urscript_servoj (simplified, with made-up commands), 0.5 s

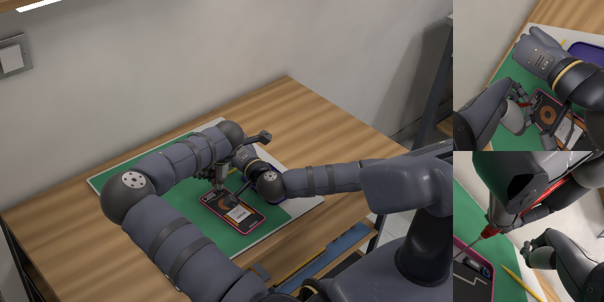R joints 69 12 -92 79 -20 -60 83, 717 37 836, 77 -5 -64, 62 31 73, 0, tips 35 65 102, 21 42 64, 5 40 64, -10 38 59, -22 38 55. L joints 104 28 -110 92 76 -70 66, 587 113 843, -21 10 -97, -98 -1 21, 0, tips 18 -36 106, 19 -57 108, 6 -45 63, -10 -43 56, -22 -42 51. Torso joints 561. Base. Camera -283 470 1796, 69 -31 -66, -39 -92 2
right: servoj([1.2124, 0.2170, -1.6003, 1.3759, -0.3415, -1.0394, 1.4559])
right: rq_move(255)
right: set_thumb([0.035, 0.065, 0.102])
right: set_index([0.021, 0.042, 0.064])
right: set_middle([0.005, 0.040, 0.064])
right: set_ring([-0.010, 0.038, 0.059])
right: set_little([-0.022, 0.038, 0.055])
left: servoj([1.8072, 0.4887, -1.9172, 1.6124, 1.3311, -1.2210, 1.1577])
left: rq_move(255)
left: set_thumb([0.018, -0.036, 0.106])
left: set_index([0.019, -0.057, 0.108])
left: set_middle([0.006, -0.045, 0.063])
left: set_ring([-0.010, -0.043, 0.056])
left: set_little([-0.022, -0.042, 0.051])
set_torso([0.561])
set_base([0.000, 0.000, 0.0000])

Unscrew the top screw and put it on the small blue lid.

right: servoj([1.2144, 0.2166, -1.5995, 1.3758, -0.3383, -1.0390, 1.4537])
right: set_thumb([0.034, 0.065, 0.102])
right: set_index([0.021, 0.042, 0.065])
right: set_little([-0.022, 0.037, 0.055])
left: servoj([1.8185, 0.4322, -1.9369, 1.5782, 1.3543, -1.3350, 1.4474])
left: set_thumb([0.018, -0.044, 0.102])
left: set_index([0.019, -0.051, 0.105])
left: set_ring([-0.011, -0.042, 0.056])
set_torso([0.559])
